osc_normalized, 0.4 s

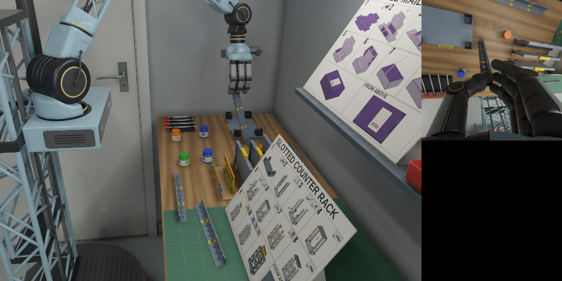R 667 240 1065, 2 -19 -98, 9 -98 19, 0, tips 0 -12 175, 30 7 177, 0 10 178, -30 6 177. Base. Camera 349 -1068 1509, 15 88 -45, 99 -15 3

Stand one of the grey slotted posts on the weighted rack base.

[0.320, 0.030, 0.042, 0.000, 0.000, 0.000, 1.00, 0.000, 0.000, 0.000, 0.000, 0.000, 0.000, 0.000, 0.000, 0.000, 0.000, 0.000, 0.000, 0.000, 0.000, 0.000]
